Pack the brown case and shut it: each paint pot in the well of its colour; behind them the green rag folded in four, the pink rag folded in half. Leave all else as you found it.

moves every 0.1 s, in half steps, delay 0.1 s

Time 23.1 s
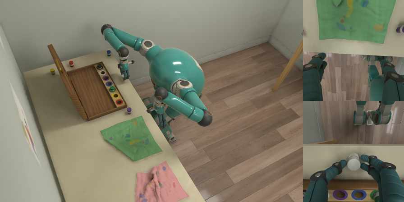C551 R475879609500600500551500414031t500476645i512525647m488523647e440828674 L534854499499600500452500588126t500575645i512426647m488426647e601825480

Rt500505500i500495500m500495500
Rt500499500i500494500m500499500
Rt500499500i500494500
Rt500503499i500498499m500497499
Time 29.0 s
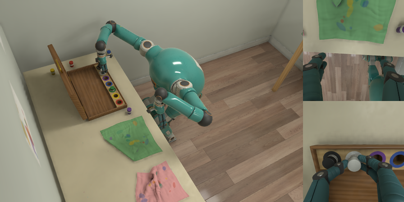C551 R434876618500600500551500414022t500480645i512518646m488520647e445831691 L534854499499600500452500588126t500575645i512426647m488426647e601825480

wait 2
Rt500506498i500496499m500494498
R500498500t500501500i500499500m500499500
Rt500499500i500502500m500501500
R500494500t500498500i500503500m500503500
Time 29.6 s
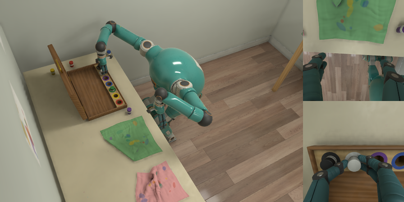C551 R434877618500600500551500414023t500479645i512518647m488520647e445832691 L534854499499600500452500588126t500575645i512426647m488426647e601825480

R500480500t500497500i500504500m500504500
R500464500t500501500i500499500m500499500
R500446508t500493500i500508500m500507500
R501438520t500492500i500509500m500508500e510476506
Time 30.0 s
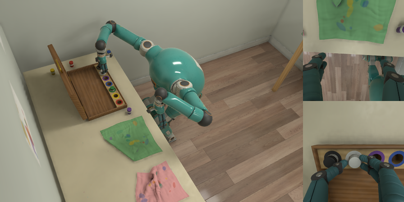C551 R434873618500600500551500414029t500477645i512522647m488523647e445831691 L534854499499600500452500588126t500575645i512426647m488426647e601825480

R502448543t500492500
R506468566
R507486587t500498500
R508496599i500501500
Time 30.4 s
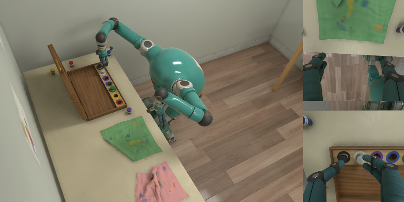C551 R435863627500600500551500414044t500469646i512530647m488531647e450827697 L534854499499600500452500588126t500575645i512426647m488426647e602824480

R510498605
R510498605
R510498605
R509500603e587500559
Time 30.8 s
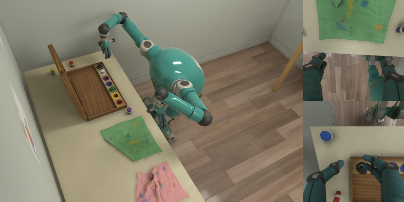C551 R438862650500600499551500414046t500468646i512531647m488531647e467825715 L534854499499600500452500588126t500575645i512426647m488426647e602824480

R509500595
R508504581
R506518556
R501530531
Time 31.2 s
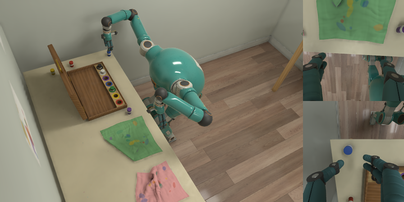C551 R440862670500600499552500414046t500468646i512531647m488531647e485825726 L534854499499600500452500588126t500575645i512426647m488426647e601824480

R499524513
R501512504
R500504500
hold
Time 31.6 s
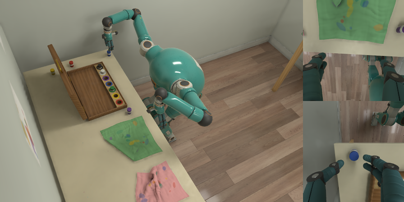C551 R440867674500600500551500414046t500468646i512531647m488531647e490825728 L534854499499600500452500588126t500575645i512426647m488426647e601824480

hold
hold
R502514500t500503499i500498499m500498499
R502528500t500506499i500495499m500495499
R500538500t500505500i500495500m500495500
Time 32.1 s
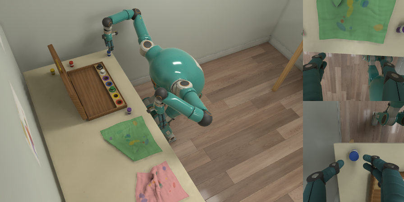C551 R440868674500600500551500414045t500469645i512530647m488531647e490825728 L534854499499600500452500588126t500575645i512426647m488426647e601824480

R500542500t500504500m500496500
R502538500t500504501i500496501m500496501
R502530500t500504500i500495500m500496500
R500518502t500504500i500495500m500495500
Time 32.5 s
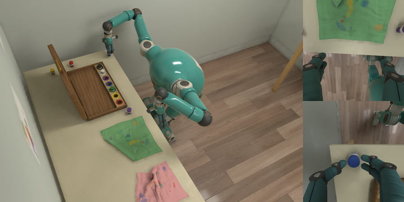C551 R440877674500600500551500414032t500475645i512525647m488525647e492824728 L534854499499600500452500588126t500575645i512426647m488426647e601824480

Rt500505500i500495500m500495500
R500500500i500495500m500495500
Rt500499500i500495500m500499500
Rt500503499i500498499m500498499
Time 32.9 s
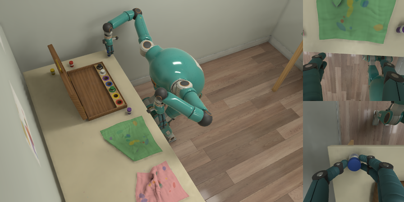C551 R440879674499600500551500414025t500479646i512520647m488521647e492824728 L534854499499600500452500588126t500575645i512426647m488426647e601824480

Rt500508497i500495498m500494498
Rt500511497i500495498m500493498
Rt500510497i500494498
R500496500m500493498
